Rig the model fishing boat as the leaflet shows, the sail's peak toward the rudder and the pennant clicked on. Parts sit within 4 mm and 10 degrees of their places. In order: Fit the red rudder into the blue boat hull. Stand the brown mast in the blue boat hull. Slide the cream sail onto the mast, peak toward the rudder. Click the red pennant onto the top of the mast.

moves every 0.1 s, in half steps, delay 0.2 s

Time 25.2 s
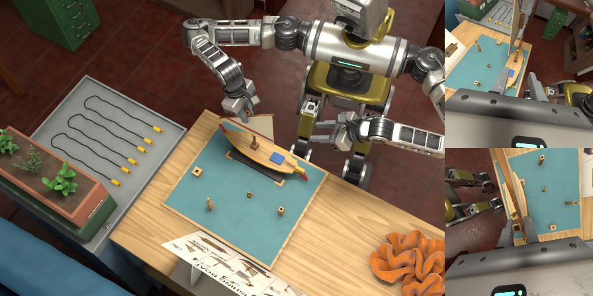C562 R493846455522596486445500416022e452820523 L543840436426558534542500591040e653827409

hold
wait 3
R501500501
R506500500
R508502500
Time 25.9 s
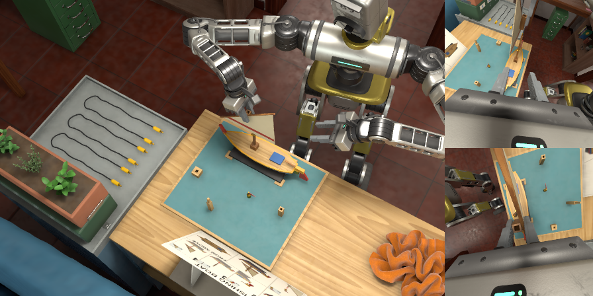C562 R493846456522596486445501416022e452820524 L543840436426558534542500591040e653827408

R508502500
R510502501
R511502500
R511502500
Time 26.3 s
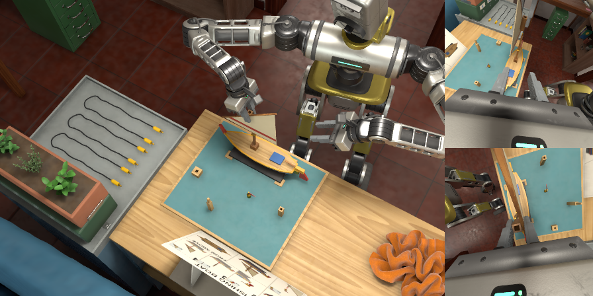C562 R495847456522596486445501416022e452820523 L543840436426558534542500591040e653827408

R508504500501498499500
R506506500
R503508500
R500510500
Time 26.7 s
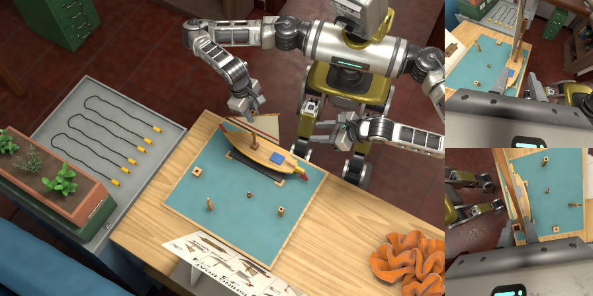C562 R497847456523596487446501416022e452820522 L543840436426558534542500591040e653827408

R499510501
R499510501
R500510500
R500510500
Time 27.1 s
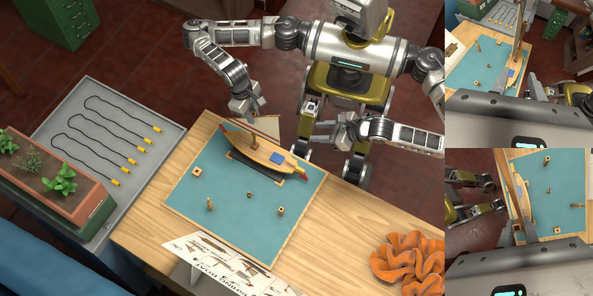C562 R497850456523596487446501416022e452821523 L543840436426558534542500591040e653827408

R500510500
R500508500
hold
hold
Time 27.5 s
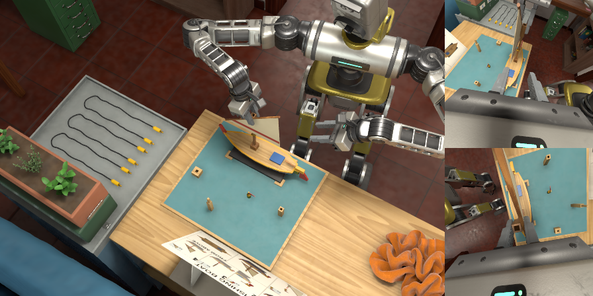C562 R497852456523596487446501416022e452821523 L543840436426558534542500591040e653827408

hold
R500510500
R500522500
R500536500
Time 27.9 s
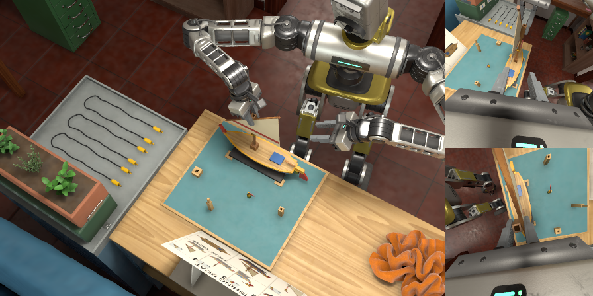C562 R497853456523596487446501416022e452821524 L543840436426558534542500591040e653827408

R500548500
R499552499
R499550499
R500542500
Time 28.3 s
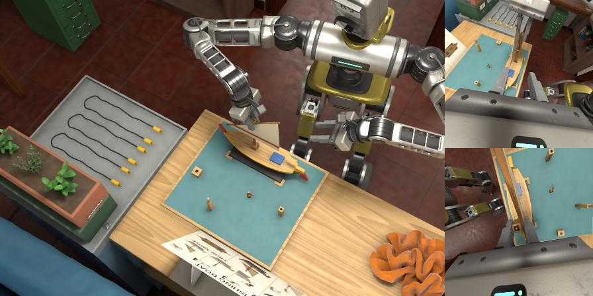C562 R497863456523596487446502416022e452823526 L543840436426558534542500591040e653827408

R500532500
R500520500
R500512500
hold
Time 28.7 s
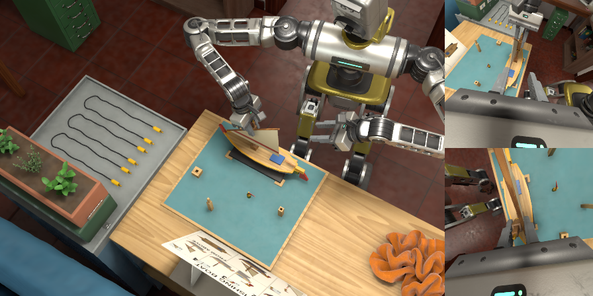C562 R497870456523596487446501416022e452825527 L543840436426558534542500591040e653827408

hold
hold
R500502500500500500534
hold
hold
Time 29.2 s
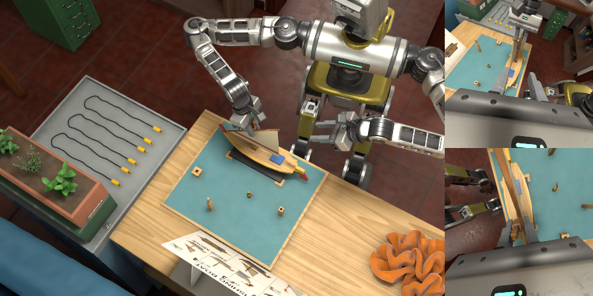C562 R497871456523596487446501416022e452825527 L543840436426558534542500591040e653827408

hold
R499492501
R494478503
R489458506
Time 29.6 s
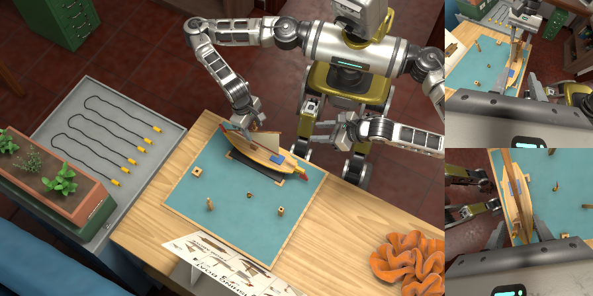C562 R497871456523596487446501416056e452825527 L543840436426558534542500591040e653827408

R482436508
R471426508495500493500
R455432507488500483500
R445446504484502477500
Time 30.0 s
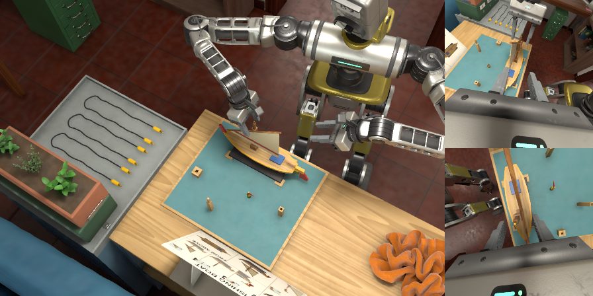C562 R494860457524596486446501416056e453822530 L543840436426558534542500591040e653827408

R442462501482502472500
R449476499483500474500
R462484500487500482500
R476490500491500489500
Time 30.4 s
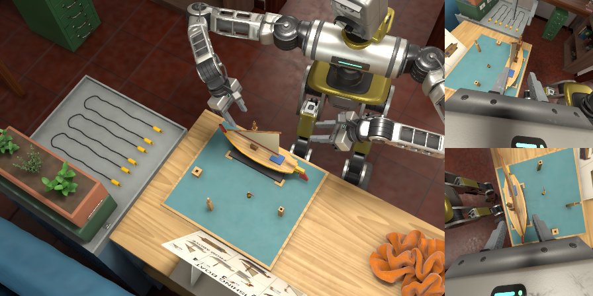C562 R482849458540588474445501416056e456819542 L543840436426558534542500591040e653827409

R484494499495500493500
R493496499497500494500
R497500500
hold
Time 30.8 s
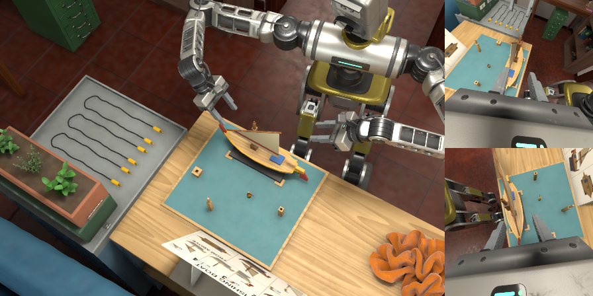C562 R477847458548582469446500416056e457818545 L543840436426558534542500591040e653827409

R500500500
hold
R498504493501500501485
R494512480
R486524462500500500500
